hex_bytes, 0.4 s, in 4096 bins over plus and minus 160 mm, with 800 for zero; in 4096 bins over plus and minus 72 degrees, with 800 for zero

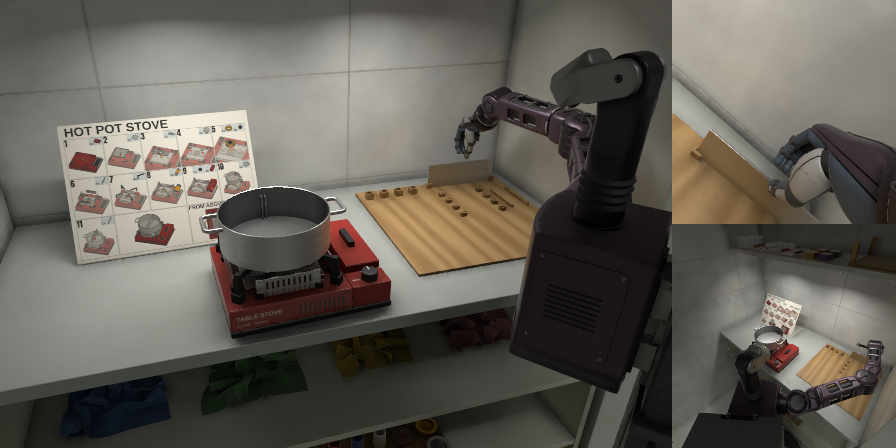R 355 539 1434, -3 100 8, -29 -8 95, 17, tips 12 25 104, 20 54 105, 5 54 105, -9 34 55, -18 33 50. Base. Camera 643, 0 47 88, 100 -1 0

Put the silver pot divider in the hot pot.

80680A97782C7F67EFC8D800800800800800800800800800800800800800800800800800800
